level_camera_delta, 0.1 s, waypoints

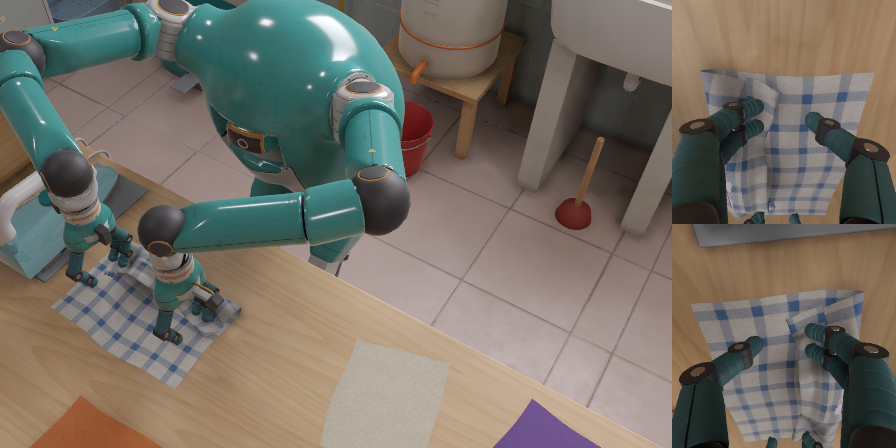R -401 1018 785, 0 100 1, 57 -1 82, 41, tips 0 -30 146, 12 28 147, -12 29 147. L -240 1020 673, 0 100 0, -57 0 -82, 41, tips 0 30 145, 12 -28 147, -12 -28 147. Base. Camera 1052, 0 75 66, 100 0 0

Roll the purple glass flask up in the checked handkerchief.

R497474498499500501501t500499499i500501499m500500500 L495476498499500500502t500500500i500499500m500498500 B500500500
